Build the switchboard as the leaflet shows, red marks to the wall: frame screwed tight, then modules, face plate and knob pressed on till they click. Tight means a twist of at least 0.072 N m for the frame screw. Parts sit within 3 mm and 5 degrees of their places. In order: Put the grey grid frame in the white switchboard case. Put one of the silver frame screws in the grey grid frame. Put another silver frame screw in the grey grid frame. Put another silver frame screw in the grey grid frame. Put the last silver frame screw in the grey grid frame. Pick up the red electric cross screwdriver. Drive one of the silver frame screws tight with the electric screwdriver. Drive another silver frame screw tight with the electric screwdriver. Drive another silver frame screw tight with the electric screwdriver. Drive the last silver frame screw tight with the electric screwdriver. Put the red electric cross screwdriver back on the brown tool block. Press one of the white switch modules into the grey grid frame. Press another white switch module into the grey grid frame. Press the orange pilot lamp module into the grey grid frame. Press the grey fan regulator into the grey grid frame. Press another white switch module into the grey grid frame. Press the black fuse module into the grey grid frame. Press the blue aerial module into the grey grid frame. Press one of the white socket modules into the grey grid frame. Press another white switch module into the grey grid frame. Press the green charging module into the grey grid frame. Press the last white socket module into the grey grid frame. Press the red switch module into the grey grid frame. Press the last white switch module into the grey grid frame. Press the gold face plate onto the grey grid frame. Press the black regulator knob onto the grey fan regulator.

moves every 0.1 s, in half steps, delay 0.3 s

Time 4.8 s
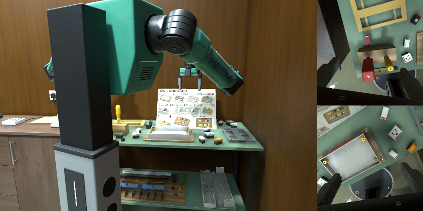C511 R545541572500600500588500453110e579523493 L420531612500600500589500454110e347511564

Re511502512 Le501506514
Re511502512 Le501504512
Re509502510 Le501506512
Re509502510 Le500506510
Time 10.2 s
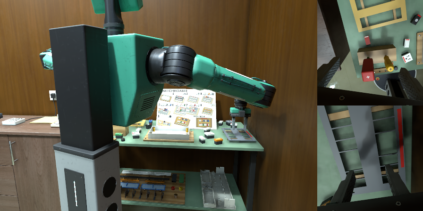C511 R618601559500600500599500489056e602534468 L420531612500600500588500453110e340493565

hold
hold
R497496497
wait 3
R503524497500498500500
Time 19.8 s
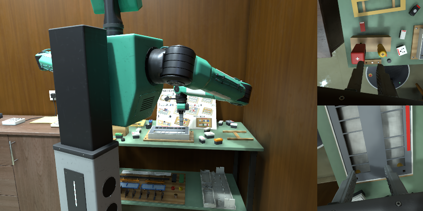C511 R539589558500600501514499599052e595533483 L424531585500600501595500469023e335494561

R589464440 L514544396498482499500
R567472453 L510578428498488500500
R546480467 L506606464498494500500
R523490484 L501622487e500530502
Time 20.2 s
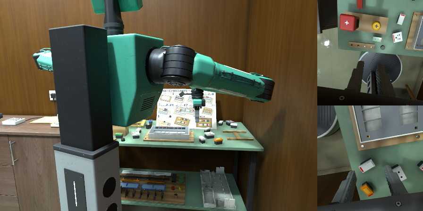C511 R557581546500600501514499599052e606527464 L426534564500600501598500482023e334494560

L499624494
L497622497
L497620497
L500622498
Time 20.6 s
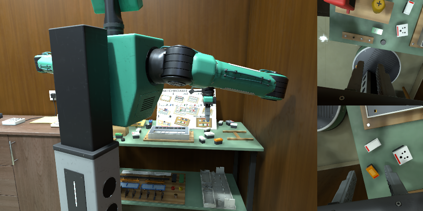C511 R566578541500600500514500599052e609524458 L427559557500600500599500486023e335500561

L500620498e518532516
L498612499
L498598499
L499576496
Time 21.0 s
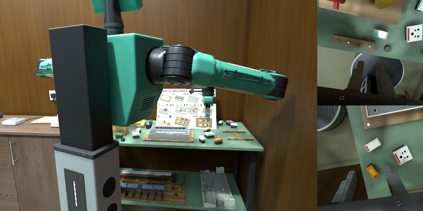C511 R565578541500600500514500599052e609525458 L427582557500600500599500486023e337508563

L500550498
L500524498
hold
hold
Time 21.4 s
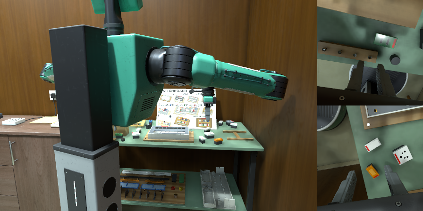C511 R565578541500600500514500599052e609525458 L427601557500600500599500486023e340514565

L500498498
hold
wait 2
L499496496
hold
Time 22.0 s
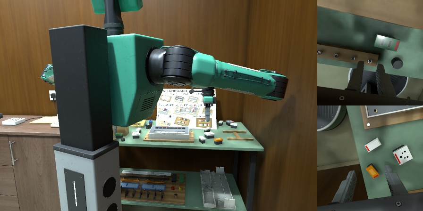C511 R565578541500600500514500599052e609525458 L427603557501600500599499486023e340515565

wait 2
L500518498500502502500
L500536498
L501540498
L500532498
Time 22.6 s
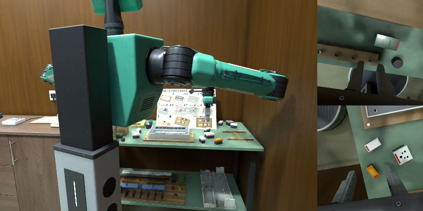C511 R565578541500600500514500599052e609525458 L427603557501600500599499486023e341515565

L500518498
hold
hold
hold
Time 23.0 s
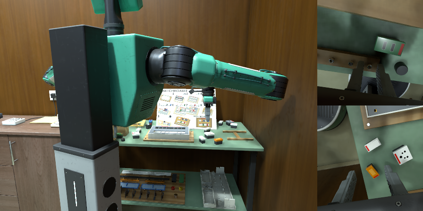C511 R565578541500600500514500599052e609525458 L427611557500600500599500485023e343518566

L500498498500500500477
hold
hold
hold
L500488498
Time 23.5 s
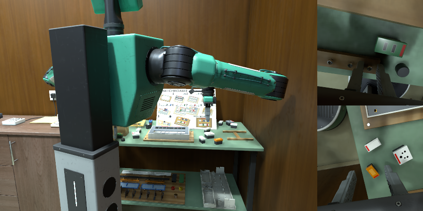C511 R565578541500600500514500599052e609525458 L427611557500600500599500485011e343518566

L500468498
L510444500e501476504
L528422504e511472514
L554428512e545480535
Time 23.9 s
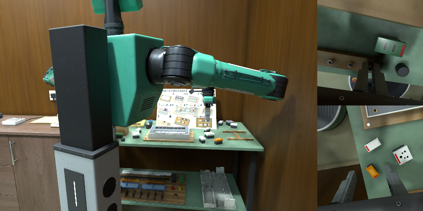C511 R565578541500600500514500599052e609525458 L427609557500600500599500485008e342517566

L586452517
L610476523
L621490525
L619496523
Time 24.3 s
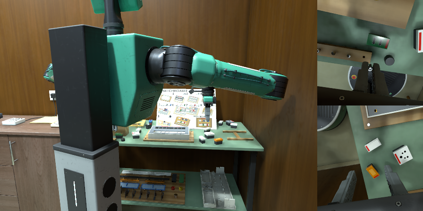C511 R565578541500600500514500599052e609525458 L435596558500600500599500485008e350513572

R499498496 L616498522e619510542
L619498523e623506535
L619498525e617506526
L619500523e617508518
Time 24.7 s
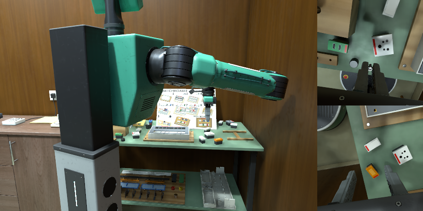C511 R566578541500600500514500599052e609525458 L460594563499600500599501485008e375516583

L615500524
L615498524
L617498524
L617498524
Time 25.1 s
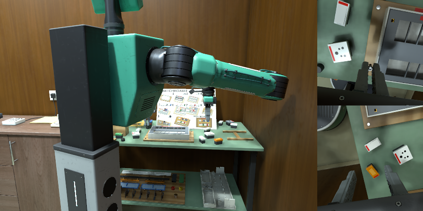C511 R566578541500600500514500599052e609525458 L485594568499600500599501485008e400517587

L617498524
L615498526e616504477
L615500526
L611498527
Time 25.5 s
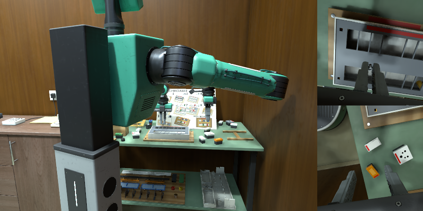C511 R566578541500600500514500599052e609525458 L510594573499600499599501485008e423520585

L602500523
L578504518
L544518510
L516522507
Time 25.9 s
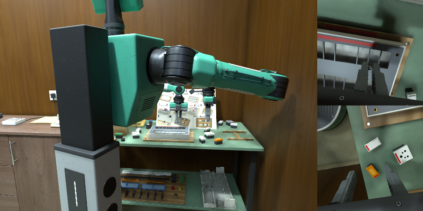C511 R566578541500600500514500599052e609525458 L534594578499600499599501485008e445521578

hold
L499500502502500500500
hold
L498498499
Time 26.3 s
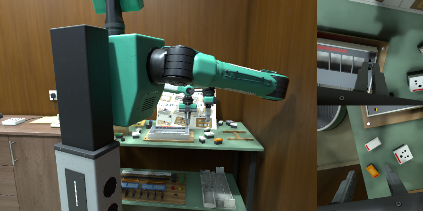C511 R566578541500600500514500599052e609525458 L543597580499600499599501485008e452523574

hold
hold
L494498499
L494498499
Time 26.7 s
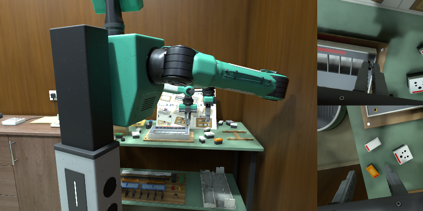C511 R566578541500600500514500599052e609525458 L543597580499600500599501485008e452523574

hold
hold
L495504497
L495512495
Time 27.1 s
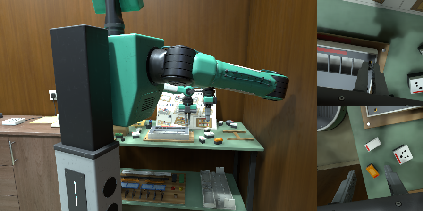C511 R566578541500600500514500599052e609525458 L543597581499600500599501485008e452523574

L495514495
L497512497
L498512499e507502494
L498510499
L498504500
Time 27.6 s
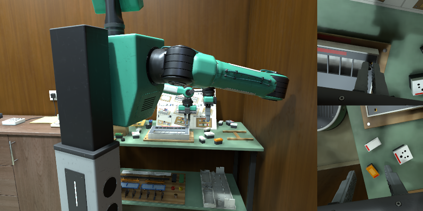C511 R566578541500600500514500599052e609525458 L542600580499600500599501485008e451525574

hold
hold
hold
L496498499500500500515
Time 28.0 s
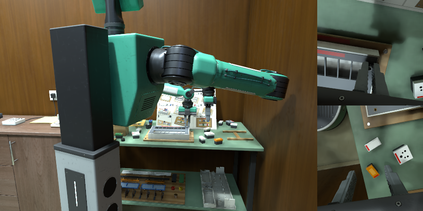C511 R566578541500600500514500599052e609524458 L542602580499600500599501485008e452525573

hold
hold
hold
L498486499
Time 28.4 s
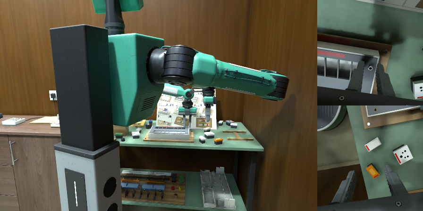C511 R566578541500600500514500599052e609524458 L542602580499600500599501485023e452525573

L495466497
L472456494500500498500
L433466487
L397480483
L380492477e395488541
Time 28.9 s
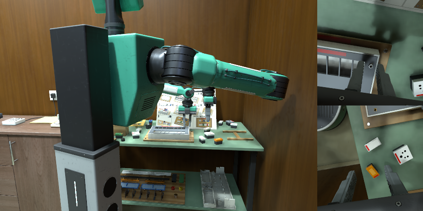C511 R566578541500600500514500599052e609524458 L542598580499600500599501485023e449522576

L373498476e389488534
L375498474e389492526
L373498475e385494519
L373500475e388492512
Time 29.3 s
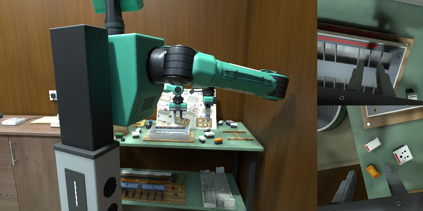C511 R566578541500600500514500599052e609525458 L521594576500600500599500485023e427519584

L373500475
L371500475
L371500475
L373500475
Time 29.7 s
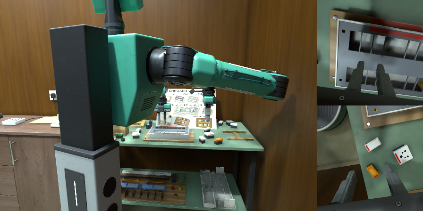C511 R566578541500600500514500599052e609525458 L492594571501600501599499485023e403517587

L375500474e385488476
L373500477e385482467
L373498477
L373498475
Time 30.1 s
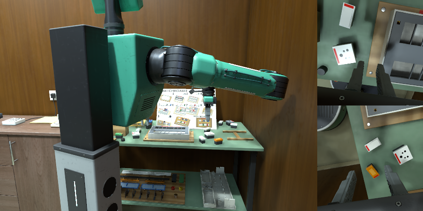C511 R566578541500600500514500599052e609525458 L466594566501600500599500485023e377516584

L375500474
L375500474
L385508476
L403524480
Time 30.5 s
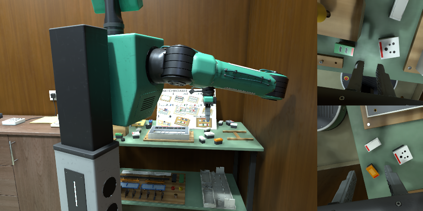C511 R566578541500600500514500599052e609524458 L443594562501600500599499485023e351513573

L431536486
L465538492
L489530496
hold
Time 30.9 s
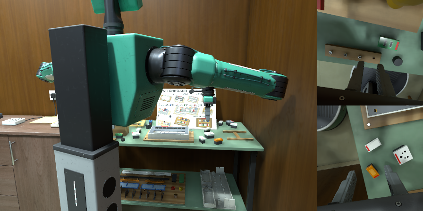C511 R565578541500600500514500599052e609525458 L421598558500600500599500485023e332511558

hold
hold
hold
hold
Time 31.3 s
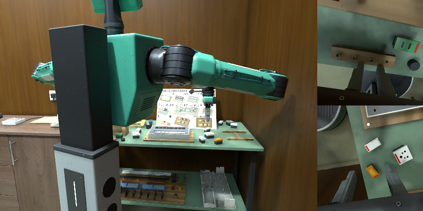C511 R566578541500600500514500599052e609525458 L418603558500600500599500485023e332512557

hold
L504500499
hold
hold
L500498498
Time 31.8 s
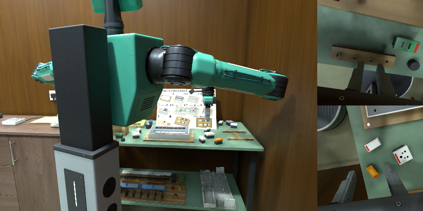C511 R565578541500600500514500599052e609524458 L418603558500600500599500485023e332512558

hold
L500500498
L501514498
L501530498
L501536498e520512516
L500530498e516504515
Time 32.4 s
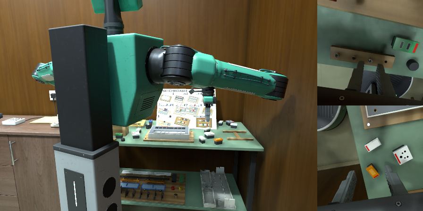C511 R565578541500600500514500599052e609524458 L418603558500600500599500485023e333513558

L500518498e511502510
Le505504503
hold
hold
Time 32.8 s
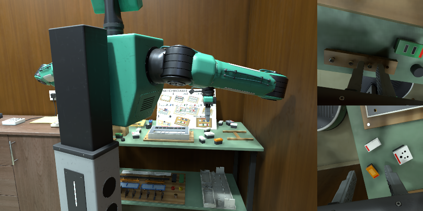C511 R566578541500600500514500599052e609525458 L419611558500600500599500485023e335514561

L500498498500500500477
hold
hold
hold
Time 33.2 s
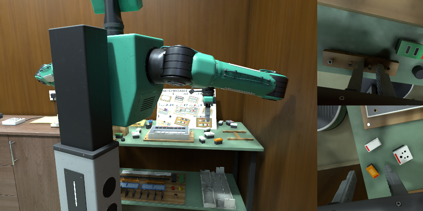C511 R565578541500600500514500599052e609525458 L419611558500600500599500485023e335515560

R500498500 L501496498
R510498516500508500500 L501480498
R523498538498518500500 L504458499
R543498560498532500500 L516434498
